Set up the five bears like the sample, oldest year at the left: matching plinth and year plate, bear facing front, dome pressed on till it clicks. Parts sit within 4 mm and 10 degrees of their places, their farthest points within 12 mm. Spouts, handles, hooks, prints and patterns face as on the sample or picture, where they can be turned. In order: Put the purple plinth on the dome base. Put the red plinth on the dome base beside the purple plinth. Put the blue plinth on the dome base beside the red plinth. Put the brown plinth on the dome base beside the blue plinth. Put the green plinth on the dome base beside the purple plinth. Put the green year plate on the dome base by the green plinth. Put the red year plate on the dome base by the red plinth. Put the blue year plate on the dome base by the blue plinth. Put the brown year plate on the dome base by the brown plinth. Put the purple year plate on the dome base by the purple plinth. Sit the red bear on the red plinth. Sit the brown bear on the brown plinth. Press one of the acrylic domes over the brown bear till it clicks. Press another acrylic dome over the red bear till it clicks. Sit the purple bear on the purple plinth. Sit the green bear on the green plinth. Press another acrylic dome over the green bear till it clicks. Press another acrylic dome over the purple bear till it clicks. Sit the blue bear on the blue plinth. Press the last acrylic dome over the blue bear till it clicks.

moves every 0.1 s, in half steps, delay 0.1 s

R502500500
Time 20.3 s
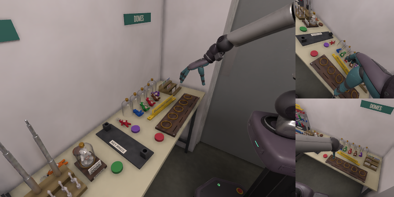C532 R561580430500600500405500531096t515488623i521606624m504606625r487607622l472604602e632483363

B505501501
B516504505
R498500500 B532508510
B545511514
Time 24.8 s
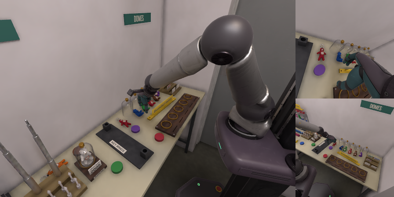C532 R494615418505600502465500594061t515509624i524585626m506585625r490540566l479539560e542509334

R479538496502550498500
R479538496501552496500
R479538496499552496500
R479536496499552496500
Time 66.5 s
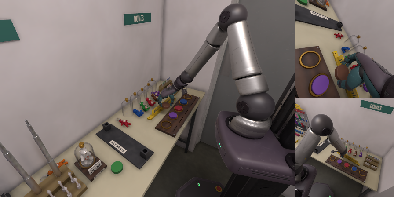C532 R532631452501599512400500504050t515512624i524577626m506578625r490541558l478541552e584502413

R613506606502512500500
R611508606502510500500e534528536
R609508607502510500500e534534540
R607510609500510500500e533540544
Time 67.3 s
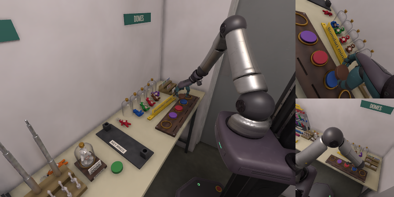C532 R567635487502599512401500516050t515512624i524577626m506578625r490541558l478541552e594512425

R594530604502510500500
R576534583502508500500
R554534557
R531526531
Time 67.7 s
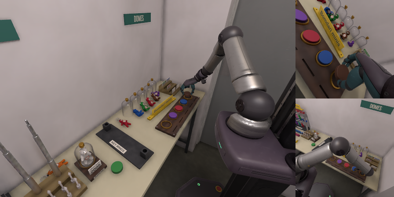C532 R581640503503599512402500521050t515512624i524577626m506578625r490541558l478541552e598523433

hold
hold
hold
hold
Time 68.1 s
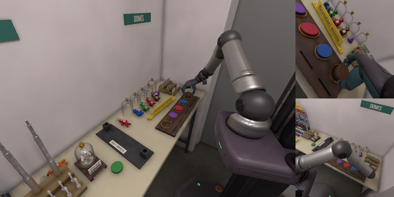C532 R583642505503599512402500522050t515512624i524577626m506578625r490541558l478541552e599528436

hold
hold
R497498496
hold
R497498496
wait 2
R501504494
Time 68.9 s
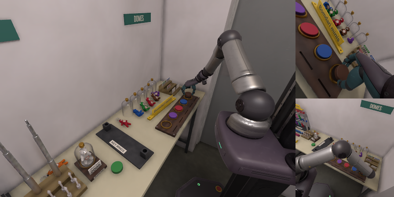C532 R583642505503599512402500522050t515512624i524577626m506578625r490541558l478541552e599528436

R500512492
R500518490e509508504
R500520492e511510506
R501518494
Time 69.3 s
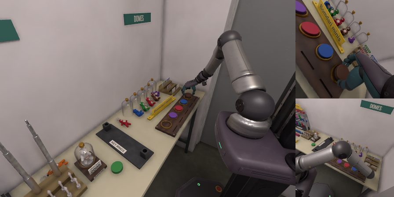C532 R583644504503599512402500522050t515512624i524577626m506578625r490541558l478541552e600528436

R501516496
hold
R500506498
hold
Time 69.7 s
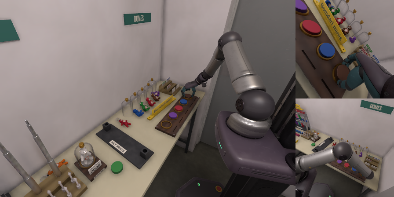C532 R583647504503599512402500522050t515512624i524577626m506577625r490541558l478541552e601529437

hold
R502502498t501506500i499497500m500498500r500501500
Rt500502500i500499500m500499500
R502500498t500499500i500501500m500501500r500499500
R502496498t500497500i500504500m500503500r500499500
R499482494t500495500i500506500m500505500
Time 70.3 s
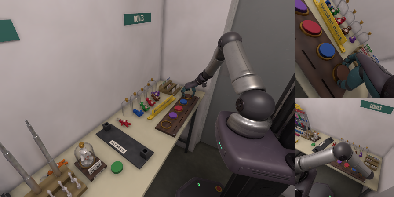C532 R583647504502599512402500522051t515511624i524577625m506578625r490542558l478541552e601530437

R491464487t500495500i500510500m500507500r500500503l500499502
R472450461500494500500t500499500i500507500r500499504l501497503
R447446431500490500500i500503500l501498504
R427456402500484500500l501498503e476428452
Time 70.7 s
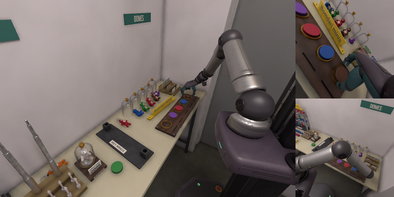C532 R582643502503599512402500522064t514506624i524586626m506585625r490541560l478540554e600526435

R415466389500482500500r500500502l500500502e476432450
R411476381498480500500l500500502e478440451
R409484380498480500500r500500502e476448454
R409488380498480500500r500500502l500500502e475454458
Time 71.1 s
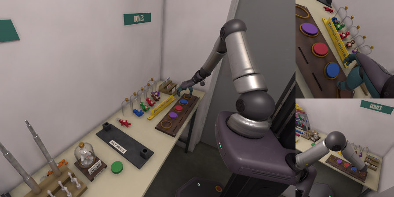C532 R569637487502599513401500513063t515508624i524586626m506585625r491540563l479539557e596515427

R408492378500480500500r500500502e476460460
R410494377500482500500e476464462
R410496377500482500500r500500501e477468466
R408496378500480500500e476474470
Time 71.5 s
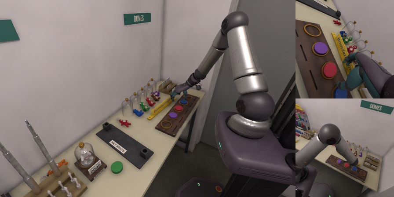C532 R555635468500599512400500502063t515508624i524586626m506585625r491540565l478539559e592508421

R408498378498480500500e476478474
R408498378498480500500
R410500377498480500500
R408500378500480500500
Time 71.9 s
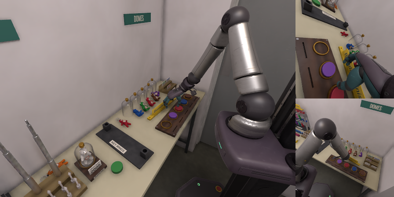C532 R540635449499599512400500492063t515508624i524586626m506585625r491540566l478539559e588504416

R410502377500480500500e472498491
R410504377500480500500e471504496
R411504379500480500500
R411504379500480500500
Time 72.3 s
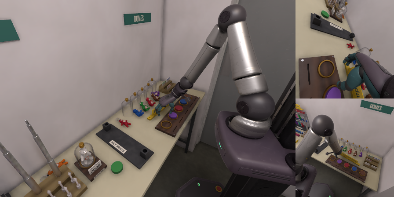C532 R525635430498599512402501481063t515508624i524586626m506586625r491540566l478539559e583503414

R411504379500480502500
R410506377498482502500
R410506377498482502500
R411506379500482500500
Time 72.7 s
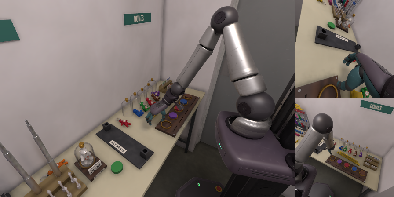C532 R509636408496599512405500469063t515508624i524586626m506586625r491540566l478539559e571505411

R409506380500480500500
R411508379500480500500
R411508379500480500500
R411508379500480502500
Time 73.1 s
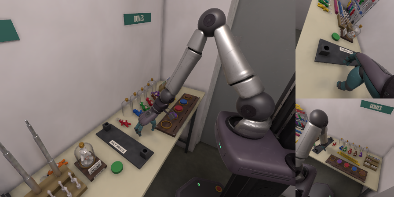C532 R494638389496599511409501459063t515508624i524586626m506586625r491540566l478539559e556507403

R411508379498480502500
R411510379498482502500
R411510381500482500500
R411512383500482500500
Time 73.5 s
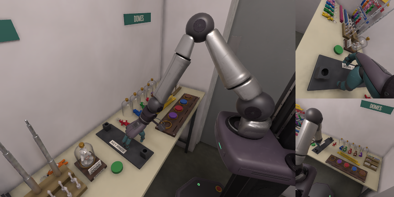C532 R481639372494599510413500451063t515508624i524586626m506586625r491540566l478539559e546510396

R417512388500482500500
R431512408498484502500
R449512431500488502500
R471508459
